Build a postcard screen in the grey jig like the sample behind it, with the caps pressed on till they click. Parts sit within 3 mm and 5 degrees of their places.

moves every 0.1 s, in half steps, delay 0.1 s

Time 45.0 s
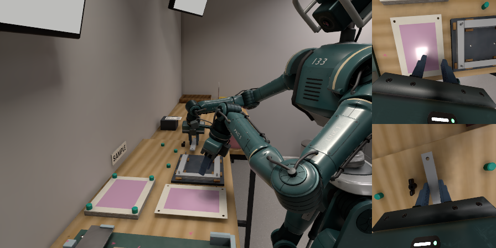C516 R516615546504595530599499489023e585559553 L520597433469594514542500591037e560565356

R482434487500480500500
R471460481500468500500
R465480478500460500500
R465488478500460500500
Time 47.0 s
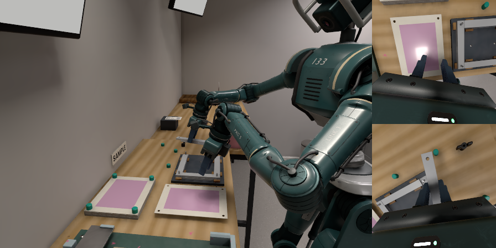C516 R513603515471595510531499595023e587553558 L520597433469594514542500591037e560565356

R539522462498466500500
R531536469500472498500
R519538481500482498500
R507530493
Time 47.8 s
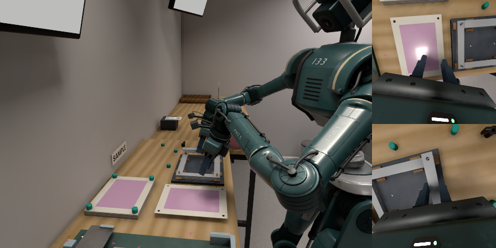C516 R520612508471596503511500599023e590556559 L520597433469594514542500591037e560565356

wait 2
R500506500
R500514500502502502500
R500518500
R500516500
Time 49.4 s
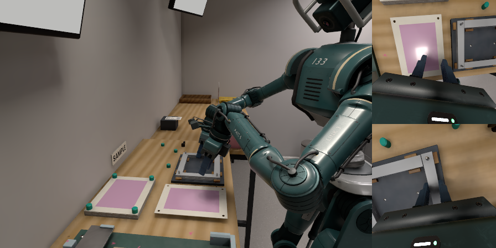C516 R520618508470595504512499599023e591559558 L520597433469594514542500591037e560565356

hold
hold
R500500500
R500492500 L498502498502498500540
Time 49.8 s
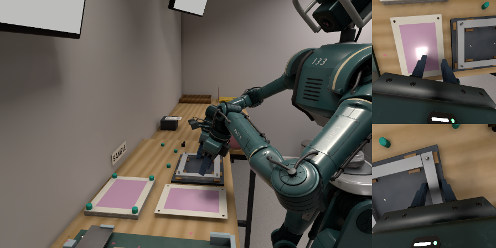C516 R520619508470595504512499599037e591559558 L520597433469594514542500591037e560565356

R500480500 L497504495502494502540
R498456500 L495508491503486505540
R496428497500498500500 L494512485507478509540
R474424484500494500496 L493516479508470511534
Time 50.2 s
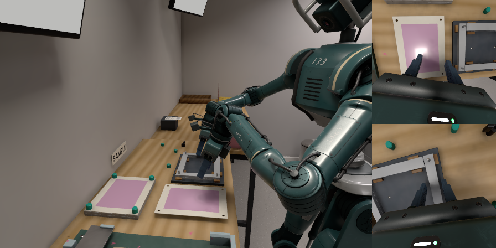C516 R519610508469595504511499599037e590556559 L520599431464592514534499594065e562566354

R439448462500486502500 L490518476510466512500e530524487
R410478445500478502500 L490516476512464514500
R398496441499476504500 L490514474512464514500
R400506443501478506500 L494508475514464516500
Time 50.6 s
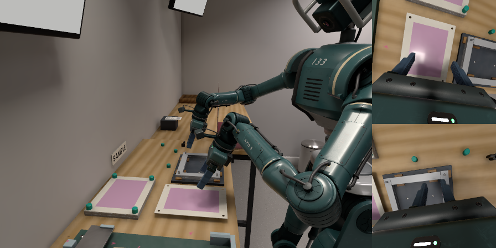C516 R503603498468595500498500600033e577554549 L518602426452587511509493599090e569571351

R407514449501480506500 L496502475516466517500
R425514460499484506500 L498498477516468517500
R450512474499488506500 L500496478516468517500
R472508487 L503494480520470517500
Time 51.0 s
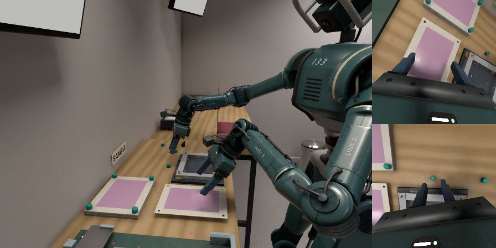C516 R488606489466594495486500599033e568554537 L517602421440580507486481597090e575574348

R489504494500498502500 L505492481521472520500
L507492481521474520500
L509492483523474518500
L512492486525476518500
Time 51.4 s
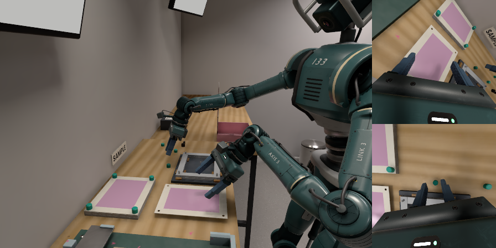C516 R486606488465594495485500599033e567554535 L518600417429570506471463588090e583576344

L514492488527478519500
L518492489529480519500
L522492491532482517500
L523492496532486517500
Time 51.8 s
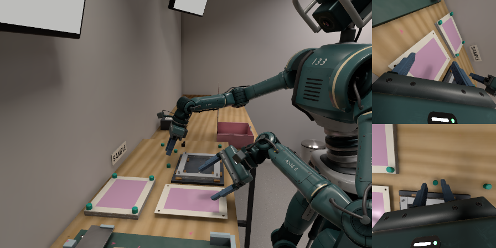C516 R486606488465593495485500599033e567554535 L522599415419558509465441573090e593578340

L525494498534488518500
L530494501536490516500
L534494501536492514500
L534496503539494512500
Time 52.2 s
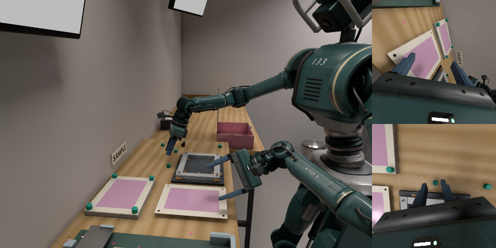C516 R486606488465593495485500599033e567554535 L528597415412545515468421552090e605578337

L538496506539496510500
L541496509539500510500
L543496509539502508500
L545496511539502506500
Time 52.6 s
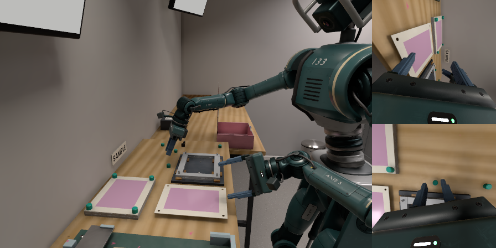C516 R486606488465594495485500599033e567554535 L537596416409533526474407527090e617576333

L546496514540504504500
L536514516534504503500
L516542515526504502500
L498552512516502501500
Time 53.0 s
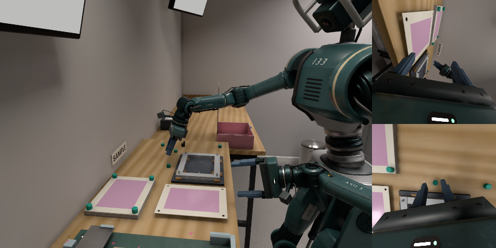C516 R486606488465593495485500599033e567554535 L544600419409523535477403504090e626575333

L493544507
L493526503
L496512501
L498504500
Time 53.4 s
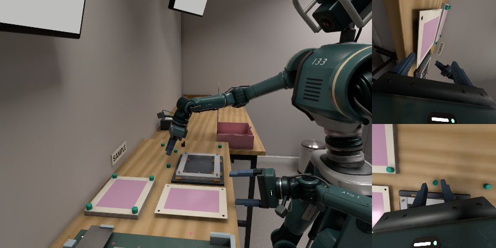C516 R486606488465593495485500599033e567554535 L542606420409522536477403501090e627577336

L500502500
hold
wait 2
L492506501
L481510503500500502500
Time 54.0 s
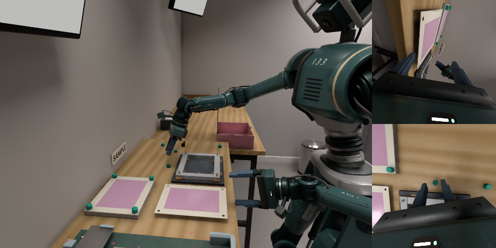C516 R486606488465593495485500599033e567554535 L542607420409522536477403502090e627577336

L475512504
L473512506
L473508504
L475504504
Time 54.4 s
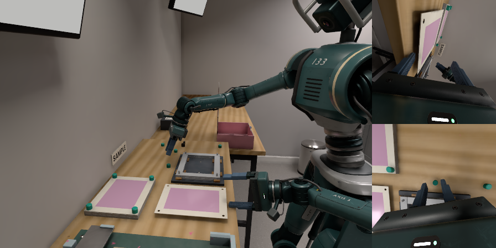C516 R486606488465593495485500599033e567554535 L536609421409521536478402502090e624580339

L479502503
L484502501
R498502500 L488502500
hold
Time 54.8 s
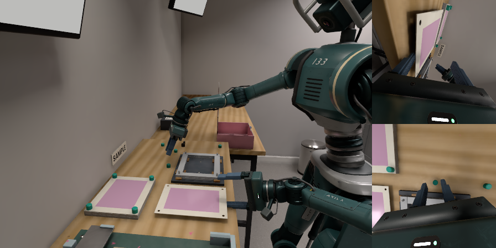C516 R486606488465593495485500599033e567554535 L534609422409522536478403502089e622581339

hold
L498502500500500500460
L498502500500500500460
L498500502500500502460
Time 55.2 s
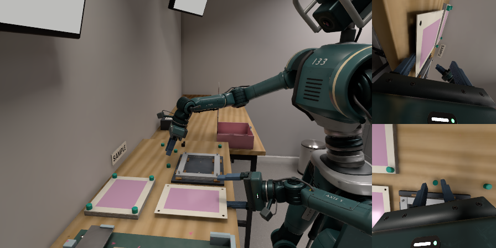C516 R486606488465594495485500599033e567554535 L533609422409522536477403502076e622581339

L500498500500500502460
L500500500500500500460e494498497
L500500500500500500460e493498495
L500500500500500500460
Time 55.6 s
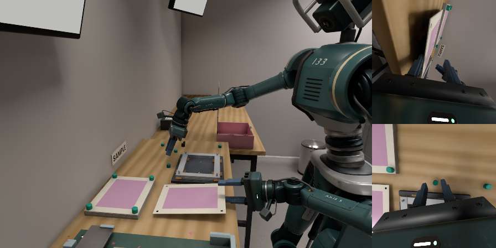C516 R486606488465593495485500599033e567554535 L533609422409521536478403502040e621581339

L500500500500500500460
hold
L500500500
hold
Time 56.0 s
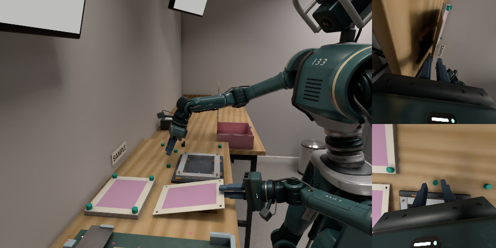C516 R486606488465593495485500599033e567554535 L533609422409521536478403502004e621581339

hold
hold
hold
L500488500
L500472500
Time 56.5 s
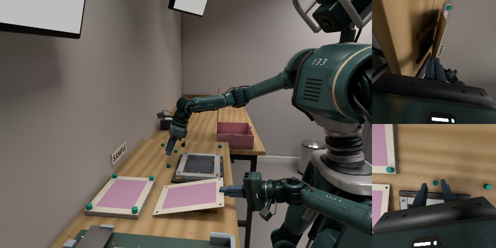C516 R486606488465593495485500599033e567554535 L533609422409522536478403502001e621581339

L497446506500506500500
L494430513500514500500
L490444527500524502500
L486470534500532502500
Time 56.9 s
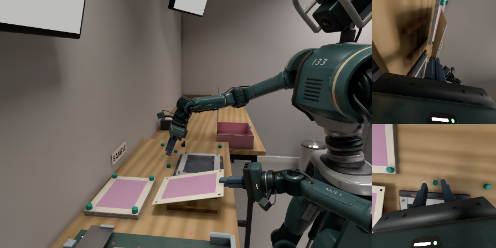C516 R486606488465593495485500599033e567554535 L532598424412522542478403504001e614577334

L484486538500538502500
L484492538500540500500
L486494538500540500500
L486494538500538500500
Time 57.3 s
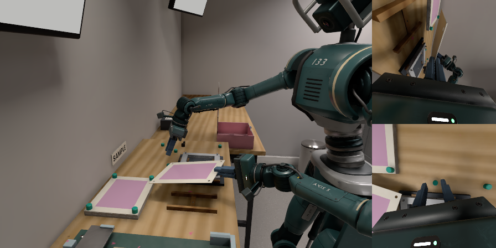C516 R486606488465594495485500599033e567554535 L529595432426521564480402510001e602571330

L486496536500538500500
L486496534500538500500
L486496534502538502500
L486496534502538502500
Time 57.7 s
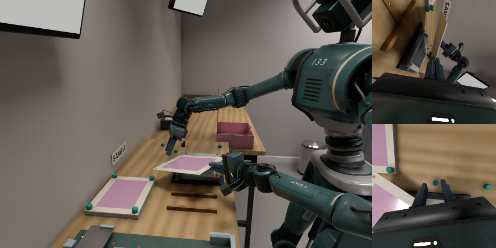C516 R486606488465593495485500599033e567554535 L526594440447521582484402515001e589565330

L487498532500538500500
L487498532500538500500
L489498533500538500500
L489500533502538500500
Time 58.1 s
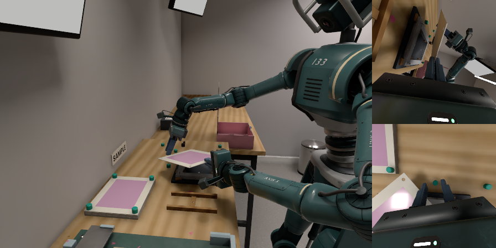C516 R486606489465593495485499599032e567554535 L523594447471520594489402518002e576560334

L488500535502540500500
L486500536502540500500
L483500540502538502500
L479500541504536503500
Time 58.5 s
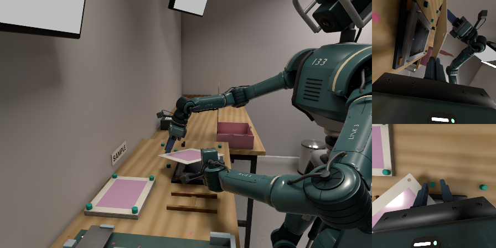C516 R485607491464593498487497599030e567554536 L522595452500520598493402520002e565559343

L477500543506536503500
L477502543506536503500
L479510541505532505500
L484518538505528505500
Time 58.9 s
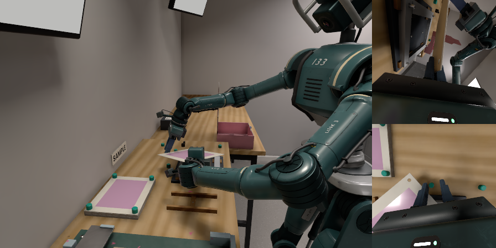C516 R485606492463593498487497599029e568554536 L519596457527520594498402521003e555560358

L491522533506518503500
L499520530
L502514527
L502506512
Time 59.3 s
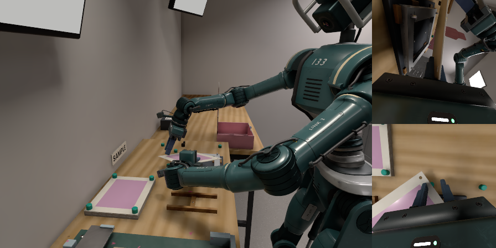C516 R486606489464593497485498599033e567554535 L517601461535519592500402521003e552562367

hold
L503498505504502503500
hold
hold
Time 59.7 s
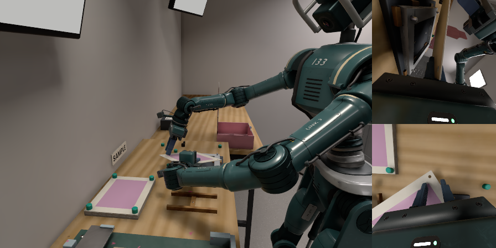C516 R486606489465593495485499599033e567554535 L517601461536519591501402521002e552562368

hold
L503498507504506503500
L503498507504510501500
L503498507506512501500
L505498507506514501500
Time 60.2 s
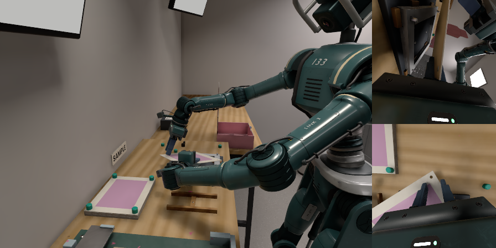C516 R486606489465594495485499599033e567554535 L516601461539519590501402520002e551561371

L507498507504516499500
L507496509504516499500
L507498507506516501500
L507498507506516501500
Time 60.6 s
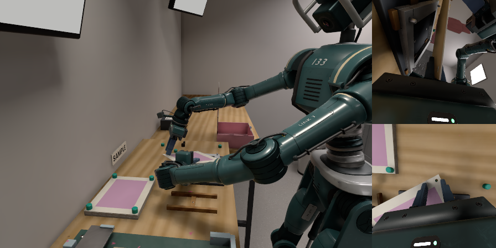C516 R486606489465594495485499599033e567554535 L516602461547518586501402520002e549561378

L507498507506518499500
L507496509504518499500
L507498509504516501500
L507498507506516501500
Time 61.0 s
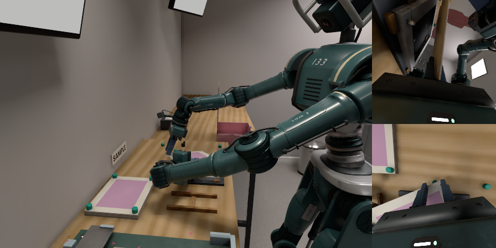C516 R486606489465594495485499599033e567554535 L516601462555517582502402519002e548559389

L509498506506514501500
L511496508504510501500e508488578
L511496506e508494554
L510498504e504500525
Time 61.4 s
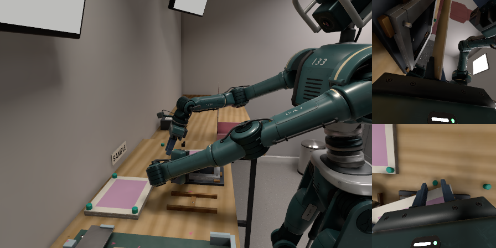C516 R486606488465594495485500599033e567554535 L517601463561516578503402517002e548557404

L504502499502502498500e502500502
hold
L504502501
L504500501500502500500
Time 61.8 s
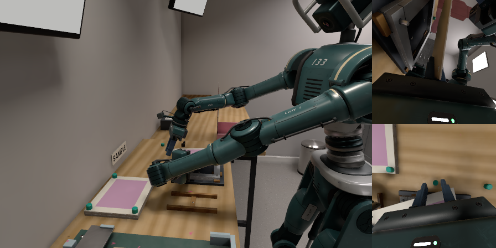C516 R486606488465594495485500599033e567554535 L518601462561514578503401516002e549557405

hold
L502498500500502500500
hold
L502498498500502500500
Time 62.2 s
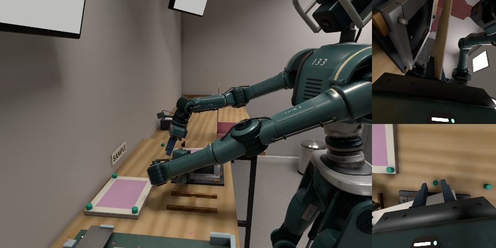C516 R486606488465593495485500599033e567554535 L518600463562514577503401516002e549557405

L502498498
hold
L502498500
L502498500500502500500e500498500
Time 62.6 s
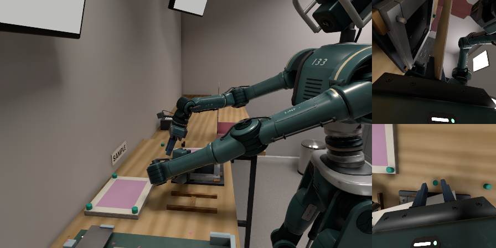C516 R486606488465594495485500599033e567554535 L519600462563514576503401516002e549557406

Le498502486
hold
L502500498e496504485
Le498502489
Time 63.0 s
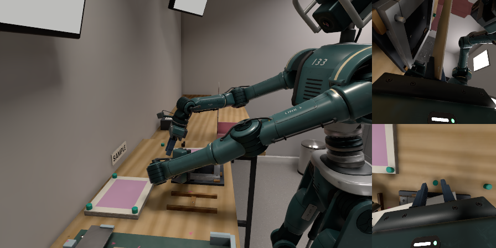C516 R486606488465593495485500599033e567554535 L519600462564514576503401516002e548557403

L500500500
hold
hold
hold
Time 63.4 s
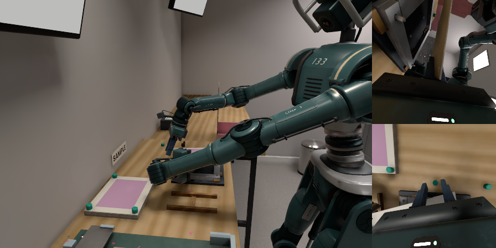C516 R486606488465594495485500599033e567554535 L519600462564515576503401516002e548557403

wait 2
R502500500 L502500500e498504489 B501500500
R506500501 L504500501e497506469 B502501500
R510500504 L508502501e497508455 B504502500
R512500504 L510500502e497510453 B506502500
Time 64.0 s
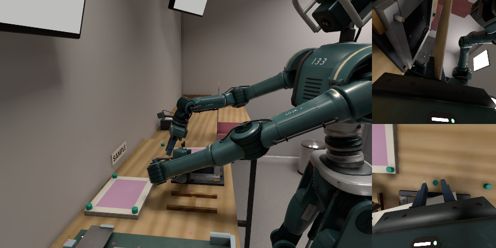C516 R487606488465593495485500599033e567554536 L519600462564515576503401516002e547558397

R514500502 L514500502 B507503500
R517502505 L517500505 B508503500
R521500505 L521500505 B510504500
R523500506 L521500505 B511504500
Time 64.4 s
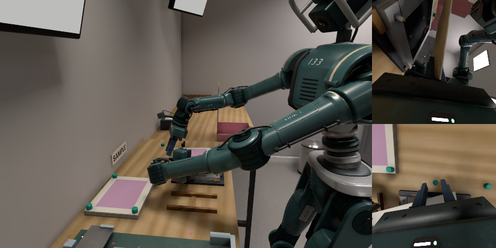C516 R487606488465593495485500599033e566555538 L519600462564515576503401516002e544560387

R523502506 L523500506 B512505500
R528502504 L527500506 B513505500
R529500507 L529500507 B514505500
R529500507500498498500 L529500507 B515505500
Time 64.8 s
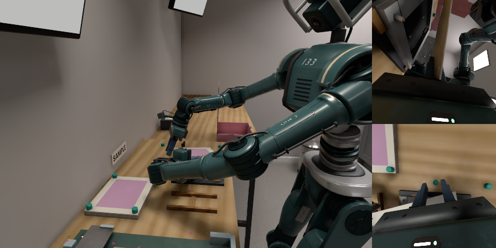C516 R486606488464593495485500599033e563556541 L519600462564514576503401516002e539562379

R531502509 L531500507 B515506500
R533502507 L533500507 B515506500
R535500508 L533500507 B516506500
R533500507 L533500509 B516506500
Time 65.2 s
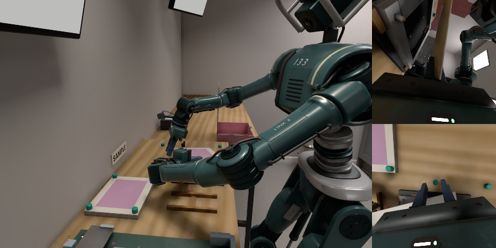C516 R487606488465594495484499599033e561556544 L519600462563514576503401516002e534563372

R531502509 L531500509 B516506500
R531502507 L531500507 B515506500
R531498507 L531500507 B515506500
R531500507 L529500509 B514506500
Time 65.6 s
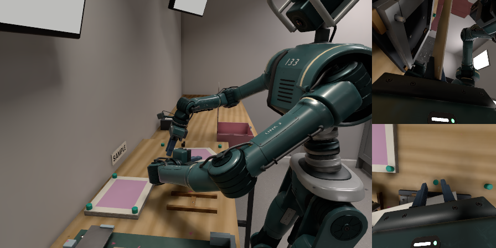C516 R486606488465593495484500599033e558556546 L519600462563514576503401516002e529565366

R529500507 L527500506 B514506500
R527502506 L527500506 B513505500
R523500506 L525500506 B512504500
R521500505 L521500505 B510504500
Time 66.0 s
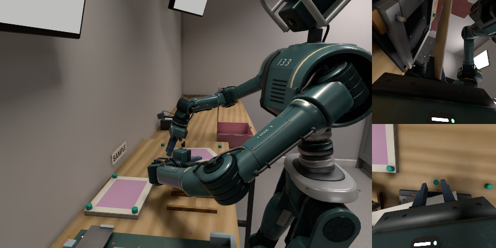C516 R486606488465593495484500599033e556556548 L519600462564514576503401516002e525566363

R519500505 L517500505 B509504500
R518500503e508492511 L518498503 B508503500
R514500502 L514500502 B507502500
R510500502 L510500504 B505502500
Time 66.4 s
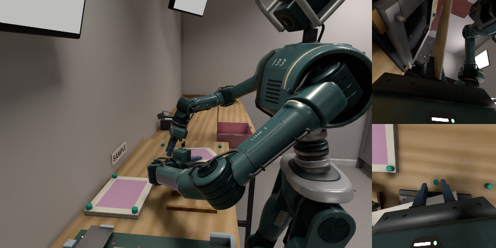C516 R486606488465593495484500599033e555555549 L519600462563514576503401516002e522566360

R508502503 L508500503 B503502500
R504500501
hold
hold
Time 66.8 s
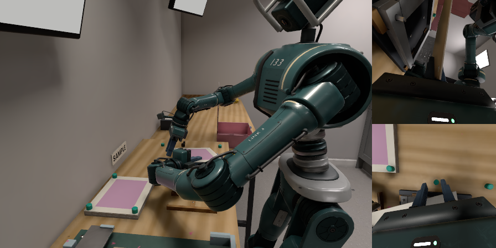C516 R486606488465593495484500599033e554555549 L519600462564514576503401516002e522566360

R500500500
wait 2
L499500504498504500500
L499500506498508498500
L498500510496512497500
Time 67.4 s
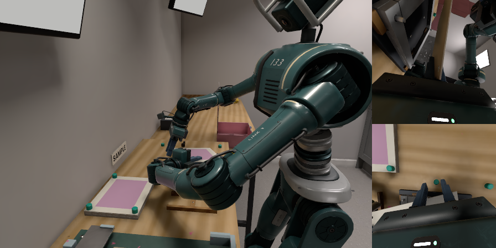C516 R486606488465593495484500599033e554555549 L519600463566514574503401517002e521566362

L498500512496512497500
L498498514496514497500
L498500512494514497500
L498500512494516497500
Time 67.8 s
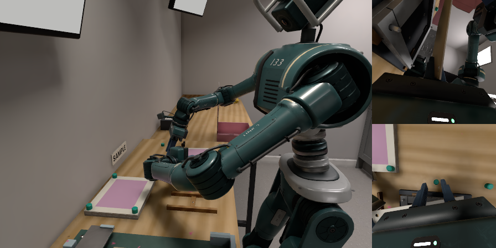C516 R486606488465594495484500599033e554555549 L519600465573515567502402520002e518565370

L498500512496516497500
L498500512496514497500
L498498512496514497500
L498498510496512497500
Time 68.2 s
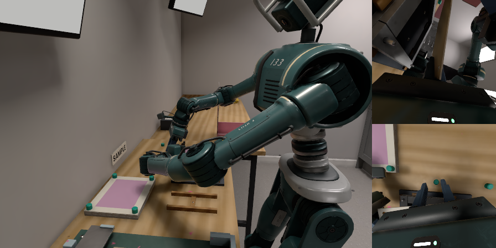C516 R486606488465594495484500599033e554555549 L518600468580516558503403522002e516563380

L499500508496508499500
L499500504498504500500
L500500502
hold
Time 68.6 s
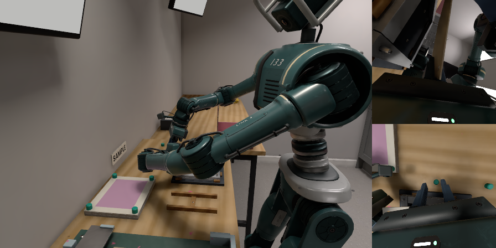C516 R486606488465593495484500599033e554555549 L518600469583516554503403524002e516562384

hold
hold
L500508498498502500500
L500514498
L500516498
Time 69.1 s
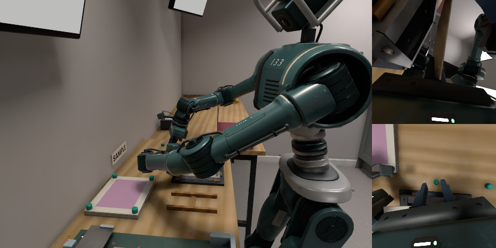C516 R486606488465593495484500599033e554555549 L518601469583516553503403525002e516563386

L500514498
L500510500
L500508502
L500506502
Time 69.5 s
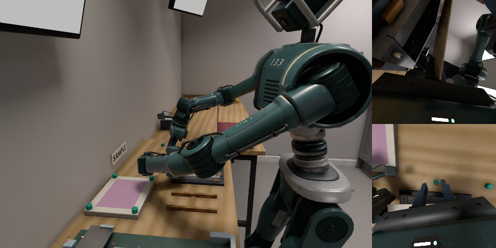C516 R486606488465593495484500599033e554555549 L518604469583516553503403525002e517563387

L500506502
hold
L500502500
hold
